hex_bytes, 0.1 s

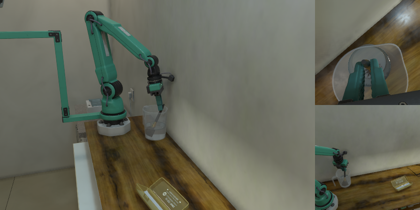R 14 411 1228, 19 98 -7, -15 -4 -99, 11. Camera 565, 0 31 95, 100 0 0

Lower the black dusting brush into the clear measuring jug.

7FF7FA800800800800C34
